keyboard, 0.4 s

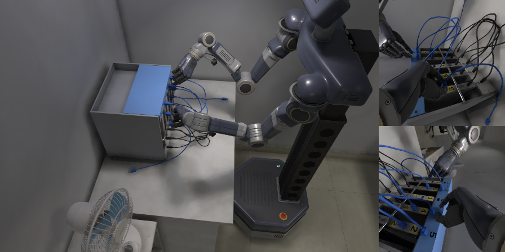R -85 902 1028, -74 67 1, -6 -5 -100, 9, tips 16 30 124, 16 64 125, 6 43 75, -10 41 66, -21 39 60. L -88 1000 849, -68 73 9, -11 2 -99, 2, tips 14 -35 125, 15 -60 127, 6 -44 65, -10 -43 58, -22 -41 53. Base. Camera 1234, -1 77 64, 100 2 0

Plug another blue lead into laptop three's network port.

L> a9 r2 w1 j1 x2
